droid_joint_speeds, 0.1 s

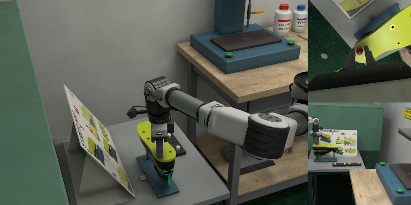R joints -88 108 88 111 72 85 -54, 632 230 962, 0 0 -100, 51 -86 0, 26. Torso joints 613. Base. Camera 125 1052 1717, 46 -72 -51, -85 -52 -3

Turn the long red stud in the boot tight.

[0.01, -0.21, -0.13, -0.02, 0.13, 0.20, -2.28, 0.76, -0.003, 0.000, 0.000, 0.00]
